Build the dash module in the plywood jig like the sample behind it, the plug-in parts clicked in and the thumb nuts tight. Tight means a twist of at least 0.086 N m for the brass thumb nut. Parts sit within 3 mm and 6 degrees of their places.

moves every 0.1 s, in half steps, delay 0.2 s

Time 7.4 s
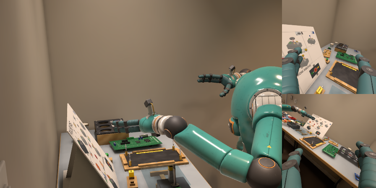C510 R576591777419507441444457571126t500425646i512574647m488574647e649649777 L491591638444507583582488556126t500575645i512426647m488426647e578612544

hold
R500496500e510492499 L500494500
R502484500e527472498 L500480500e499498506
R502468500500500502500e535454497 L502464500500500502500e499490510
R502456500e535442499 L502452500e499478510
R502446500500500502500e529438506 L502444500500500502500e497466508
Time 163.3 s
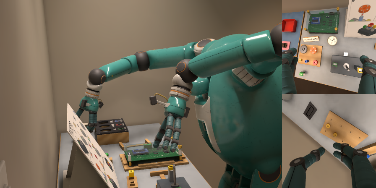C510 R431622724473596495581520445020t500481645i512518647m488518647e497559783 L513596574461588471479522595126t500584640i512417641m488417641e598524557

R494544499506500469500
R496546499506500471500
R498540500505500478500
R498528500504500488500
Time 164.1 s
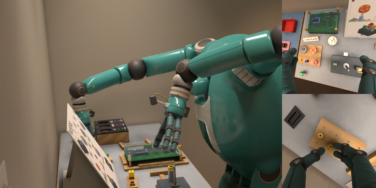C510 R430634724499600500584501446020t500481645i512518647m488518647e492565764 L513596574461587471479522595126t500584640i512417641m488417641e598524557

hold
R500506500
R500512500502500502500
R502518500
R502522500
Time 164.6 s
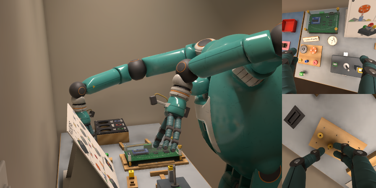C510 R430635724499600501584502446020t500481645i512518647m488518647e493565764 L513596574461588471479522595126t500584640i512417641m488417641e598524557

R500518500
R500512500
hold
hold
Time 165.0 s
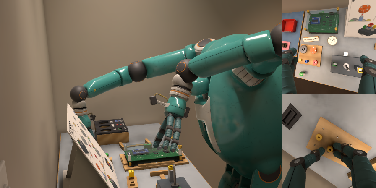C510 R430639724498600501584502446020t500481645i512518647m488518647e493567764 L513596574461588471479522595126t500584640i512417641m488417641e598524557

hold
Rt500504500i500495500m500495500
hold
hold
Rt500504500i500495500m500495500
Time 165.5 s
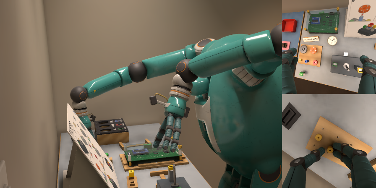C510 R431639724498600501584502446014t500484645i512515647m488515646e493567764 L513596574461588471479522595126t500584640i512417641m488417641e598524557

Rt500504500i500496500m500496500
Rt500502500i500499500m500499500
Rt500502499i500498499m500498499
Rt500505497i500496498m500496498
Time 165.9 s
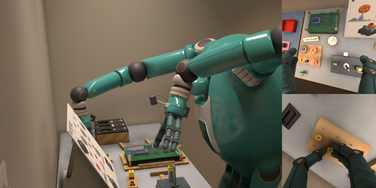C510 R431639724498600501584502446009t500487645i512512647m488512647e493567764 L513596574461588471479522595126t500584640i512417641m488417641e598524557

R500498500
R500494500t500506498i500495498m500495498
R500480498500496500500t500505499
R500464498500492500500
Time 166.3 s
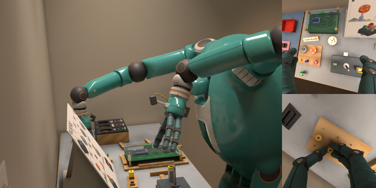C510 R431639724498600501584502446007t500488644i512511646m488511646e493567764 L513596574461588471479522595126t500584640i512417641m488417641e598524557

R508446489500480502500m500496499
R524430475499460506500
R543434456499440510500
R563460438500426514500
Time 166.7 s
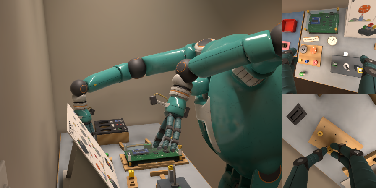C510 R433628721496600501592504461006t500488645i512511646m488511646e493561768 L513596574461588471479522595126t500584640i512417641m488417641e598524557

R573484428499420518500
R573494428501416520500
R571498429504416517500
R568498431507416509500
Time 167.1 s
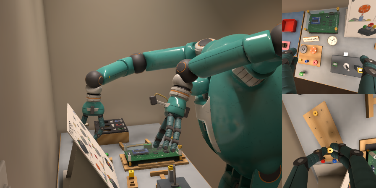C510 R447622707484599496597517517006t500488645i512511646m488511646e494558774 L513596574461588471479522595126t500584640i512417641m488417641e598524557

R566498431510416499500
R567498429513416492500
R569498425516416486500
R572498421516416484500
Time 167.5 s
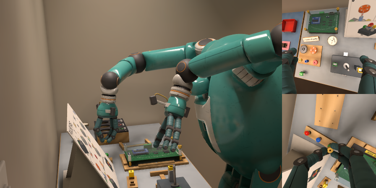C510 R463622690487599494562513577006t500488645i512511646m488511646e492558766 L513596574461588471479522595126t500584640i512417641m488417641e598524557

R574500422514422488500
R571502423509432491500
R557508439505450495500
R536516463503470496500
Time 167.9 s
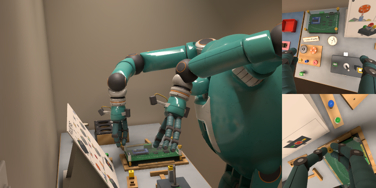C510 R478622673497600500514500599006t500488645i512511646m488511646e490557749 L513596574461588471479522595126t500584640i512417641m488417641e598524557

R516514484500486498500
R505506495
hold
hold
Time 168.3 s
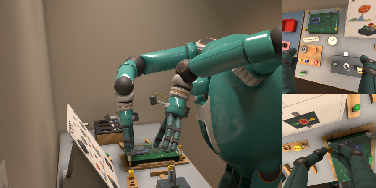C510 R482624670498600501504499600006t500488645i512511646m488511646e491559743 L513596574461588471479522595126t500584640i512417641m488417641e598524557

R500502498502500500500
R500506498504500501500
R498508498504500501500
R498508500
R500508500502500500500
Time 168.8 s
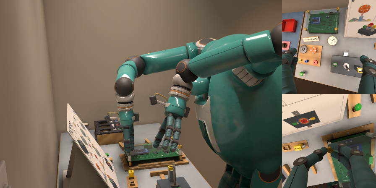C510 R482625669498600503504497600006t500488645i512511646m488511646e491559742 L513596574461588471479522595126t500584640i512417641m488417641e598524557

R500508500
R500506500
R500506500500502500500
R500504500500504500500
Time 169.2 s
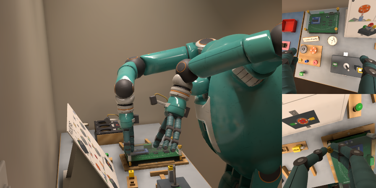C510 R481626669498600503504497600006t500488645i512511646m488511646e491559741 L513596574461587471479522595126t500584640i512417641m488417641e598524557

R500504500500512500500
R500504500500544500500
R500504502502578500500
R500504502502594498500
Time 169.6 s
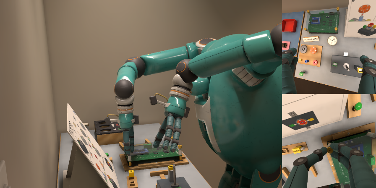C510 R481627669498600504519497598006t500488645i512511646m488511646e491560741 L513596574461588471479522595126t500584640i512417641m488417641e598524557

R498504502502598498500
R495502503502598500500
R497498504502598500500
R497498504500598500500t500505498i500497500m500494498
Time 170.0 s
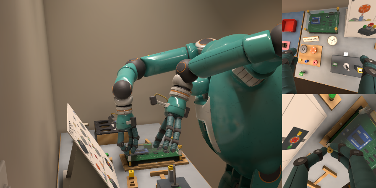C510 R481627670502600504578496563006t500488645i512511646m488512647e491562741 L513596574461588471479522595126t500584640i512417641m488417641e598524557

R500500502502598500500
R500500502502596500500
R500500502502596500500
R502500502502598500500i500495498
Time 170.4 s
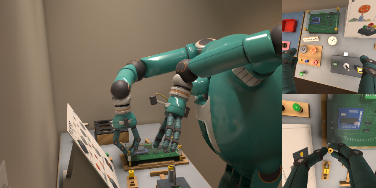C510 R481627670504600502600496505006t500488645i512511647m488511647e491564743 L513596574461587471479522595126t500584640i512417641m488417641e598524557

R502500502502592500500
R502500502500558500500
hold
R500500500
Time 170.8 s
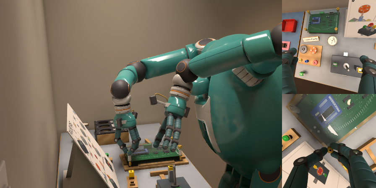C510 R481627671504600500582497442006t500488645i512510647m488511647e492565745 L513596574461587471479522595126t500584640i512417641m488417641e598524557

hold
Rt500504498i500497499m500496498
Rt500501500i500499500m500499500
Rt500499500i500501500m500501500
Rt500498500i500502500m500502500
Rt500497500i500504500m500503500
Rt500496500i500505500m500505500
Rt500496500i500507500m500506500
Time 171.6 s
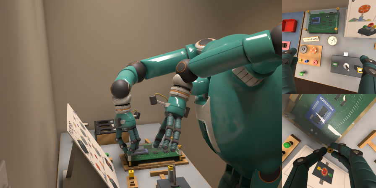C510 R481627671504600499580496439009t500486645i512512647m488513647e492565745 L513596574461588471479522595126t500584640i512417641m488417641e598524557

Rt500496500i500504500m500504500
hold
hold
R500498500
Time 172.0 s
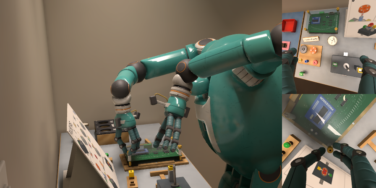C510 R481627671504600499580496439020t500481645i512518647m488518647e492565745 L513596574461588471479522595126t500584640i512417641m488417641e598524557

R500492500
R497486504
R485476518500504502500
R471470536497508504500
R451478560494514511500
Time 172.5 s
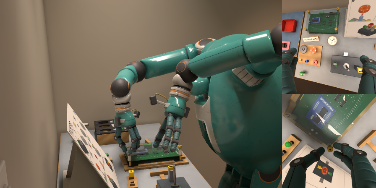C510 R481625671504600499579497439020t500481645i512518647m488518647e491563746 L513596574461588471479522595126t500584640i512417641m488417641e598524557

R438492578489520519500
R435500588486524524500
R435502586486526528500
R438504582485526532500
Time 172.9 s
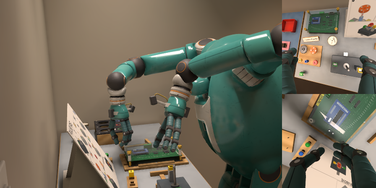C510 R468621687490599492570501429020t500481645i512518647m488518647e492561764 L513596574461588471479522595126t500584640i512417641m488417641e598524557

R438504580486526530500e526496587
R436504582494528513500e522490562
R432502583501530496500
R428502583507528481500
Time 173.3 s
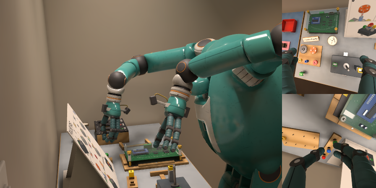C510 R454622705470595488554506416020t500481645i512518647m488518647e497561782 L513596574461587471479522595126t500584640i512417641m488417641e598524557

R425504584508528471500
R428506583506526469500
R432516579506524471500
R447536563505520478500
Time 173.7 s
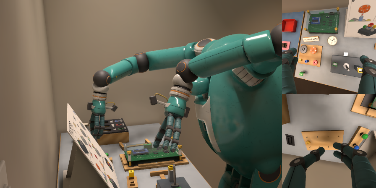C510 R441622721484599496538502407020t500481645i512518647m488518647e496559781 L513596574461588471479522595126t500584640i512417641m488417641e598524557

R461554545504516488500
R480552525503510494500
R492534511
R498516502
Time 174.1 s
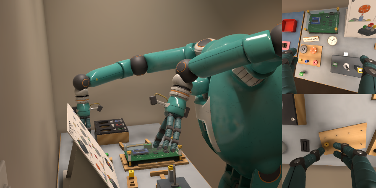C510 R431631734498600500525500403020t500481645i512518647m488518647e494564773 L513596574461588471479522595126t500584640i512417641m488417641e598524557

R500508500500502502500
R500502500
hold
hold
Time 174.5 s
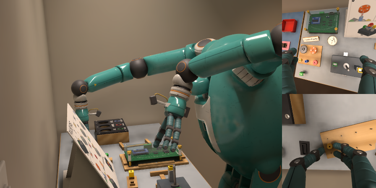C510 R430634734498600500524500403020t500481645i512518647m488518647e495565773 L513596574461587471479522595126t500584640i512417641m488417641e598524557

R500504500502500498500
R500512502
R500518502
R500522502
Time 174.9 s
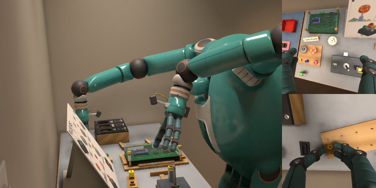C510 R430636735499600501524501403020t500481645i512518647m488518647e494565772 L513596574461588471479522595126t500584640i512417641m488417641e598524557

R500516500
R500510500
hold
R500502500
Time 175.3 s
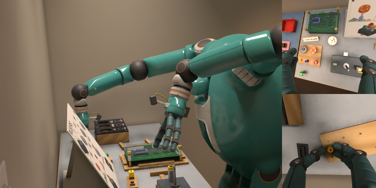C510 R430639735499600501524501403020t500481645i512518647m488518647e495567771 L513596574461588471479522595126t500584640i512417641m488417641e598524557

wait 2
Rt500505500i500495500m500494500
hold
Ri500494500
Rt500505500i500494500m500495500
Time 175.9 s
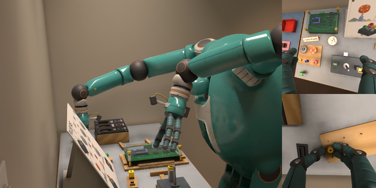C510 R430639735499600501524501403012t500485645i512514647m488514647e495567771 L513596574461588471479522595126t500584640i512417641m488417641e598524557

Rt500501499i500498499m500498499
Rt500504498i500496498m500496498
Rt500506498i500496498m500495498
Rt500506498
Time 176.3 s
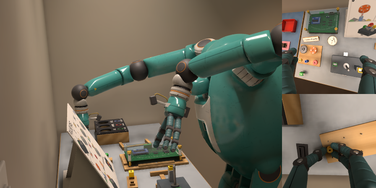C510 R430639735499600501524501403008t500486645i512511646m488511646e495567771 L513596574461588471479522595126t500584640i512417641m488417641e598524557

R500498500
R500494500i500495498
R500480498500494500500t500505498
R500462498500484500500
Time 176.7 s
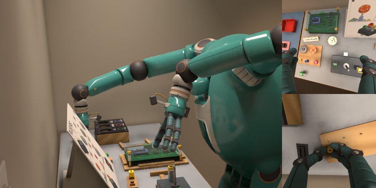C510 R430638735499600501524501403006t500488645i512511646m488511646e495567771 L513596574461588471479522595126t500584640i512417641m488417641e598524557

R505446493500464500500
R515438480500436498500
R525442467500418498500
R532458460500414500500
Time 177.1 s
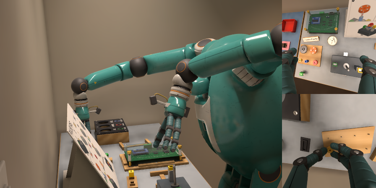C510 R433626732499600501556501417006t500488645i512511646m488511646e494561774 L513596574461587471479522595126t500584640i512417641m488417641e598524557

R534476456500414500500
R535488454498412498500
R537496455498412498500
R537498455498414498500
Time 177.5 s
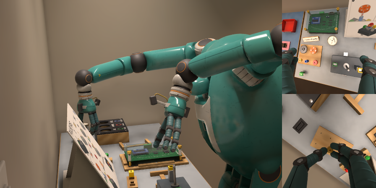C510 R439622723499600501592501460006t500488645i512511646m488511646e494558774 L513596574461588471479522595126t500584640i512417641m488417641e598524557

R535496454498414500500
R535496454498412500500
R537498455500412500500
R539498451500414498500
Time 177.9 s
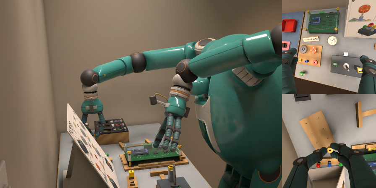C510 R448621712499600500595500531006t500488645i512511646m488511646e493558772 L513596574461588471479522595126t500584640i512417641m488417641e598524557

R542498449498416498500
R544498444498418500500
R540496449498430500500
R530496460498452500500
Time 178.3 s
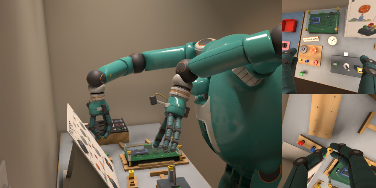C510 R457621701500600500559500580006t500488645i512511646m488511646e492558767 L513596574461588471479522595126t500584640i512417641m488417641e598524557

R520498475498474500500
hold
R502500498500498500500
hold
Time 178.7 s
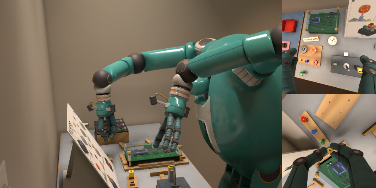C510 R460620696500600500545500589006t500488645i512511646m488511646e492558764 L513596574461588471479522595126t500584640i512417641m488417641e598524557

hold
B495500500
B483500500
B468499500
B456499499
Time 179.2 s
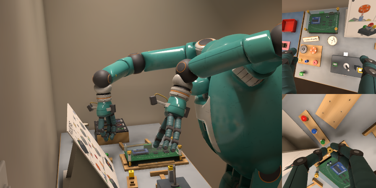C510 R461621697500600500545500589006t500488645i512511646m488511646e494558765 L513597574462588471479522595126t500584640i512417641m488417641e601524558

B452499499
B457499499
B470499500
Ri500496499 B487500500
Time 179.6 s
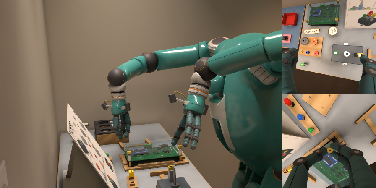C510 R482620701500600500545500589006t500488645i512511646m488511646e513558769 L535596578461587471479522595126t500584640i512417641m488417641e619524561

hold
hold
hold
hold
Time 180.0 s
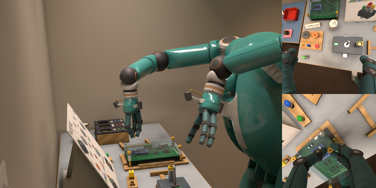C510 R484621701500600500545500589006t500488645i512511646m488511646e516558769 L537597578461588471479522595126t500584640i512417641m488417641e623524562

hold
hold
hold
hold
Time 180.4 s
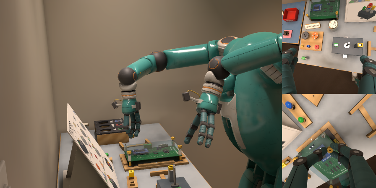C510 R485620701500600500545500589006t500488645i512511646m488511646e516558769 L537596579461587471479522595126t500584640i512417641m488417641e623524562

hold
R482502497
R464508495502498502500
R463516493
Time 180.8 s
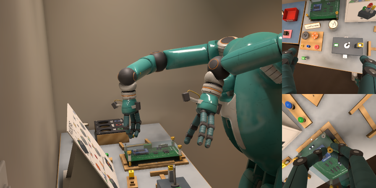C510 R483620701500600500545500589006t500488645i512511646m488511646e516558768 L537596579461587471479522595126t500584640i512417641m488417641e623524562

R471520494
R484514498
hold
hold
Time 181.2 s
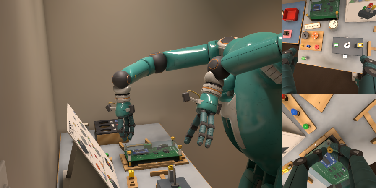C510 R477624700499600501544500590006t500488645i512511646m488511646e516559764 L537596579461588471479522595126t500584640i512417641m488417641e622524562

R498504500502500500500
R498508500504500501500
R498508500506500501500
R496510501
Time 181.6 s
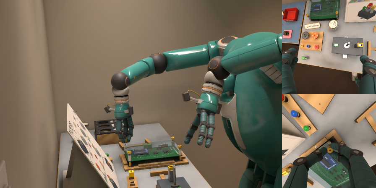C510 R477625700499600502544499590006t500488645i512511646m488511646e516560763 L537596579461588471479522595126t500584640i512417641m488417641e623524562

R498510500502500500500
R500508500
R500506500
hold
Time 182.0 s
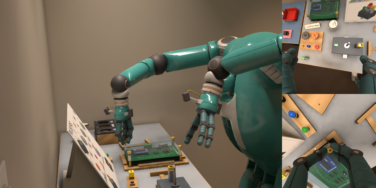C510 R476626700499600504544497590006t500488645i512511646m488511646e516560761 L537596579461587471479522595126t500584640i512417641m488417641e623524562

R500506500500502498500
R500506500500512498500
R500504500500544500500
R500504502502578500500
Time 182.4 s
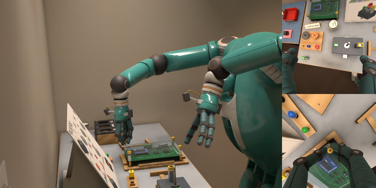C510 R476626700500600504551497586006t500488644i512511646m488510646e516560761 L537596579461588471479522595126t500584640i512417641m488417641e622524562

R500504502502596500500
R500504502500598500500
R500504502500598500500
R500504502502598498500
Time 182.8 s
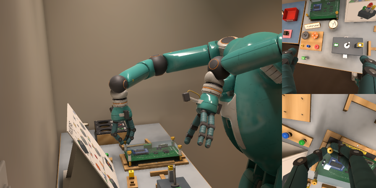C510 R476626701501600504590497544006t500488644i512511646m488510646e516561761 L537596579461588471479522595126t500584640i512417641m488417641e622524562

R500504502502598498500
R500502502500600500500
R499498504500598500500
R500500502502598500500
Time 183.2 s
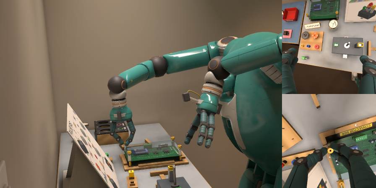C510 R476627701504600501593497464006t500489644i512511646m488511647e516563762 L537596578461588471479522595126t500584640i512417641m488417641e623524562

R500500502502598500500
R500498502500590500500
R500498500500558500500
hold
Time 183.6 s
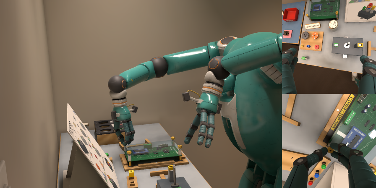C510 R476627702504600498552496415006t500489644i512511647m488511647e516564764 L537596579461587471479522595126t500584640i512417641m488417641e623524562

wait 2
Rt500502499i500497499m500497499
Rt500501500i500500501m500501500
Rt500498500i500502500m500502500
R498500500t500497500i500503500m500503500
Rt500496500i500504499m500504500
Ri500504500m500504500
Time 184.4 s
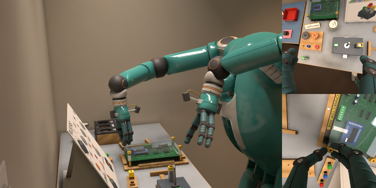C510 R476627702504600498548497412009t500487645i512513647m488513647e516564764 L537596579461587471479522595126t500584640i512417641m488417641e623524562

Ri500503499
Ri500502500
Rt500498500m500502500
Ri500501500
